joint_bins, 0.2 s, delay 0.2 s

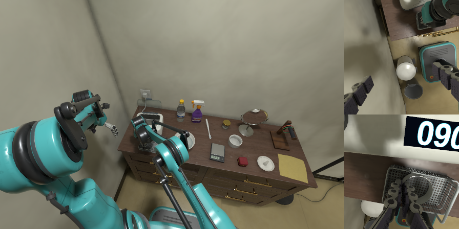R joints -44 77 129 0 90 44, 533 314 26, 0 0 -100, 0 -100 0, 2. L joints 36 17 127 0 90 -36, 414 453 295, 0 0 -100, 0 -100 0, 116. Torso joints 264. Camera 51 19 968, 64 12 -76, 19 -98 0

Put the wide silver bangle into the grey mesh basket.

128 128 128 128 128 128 27 128 128 128 128 128 128 255 128
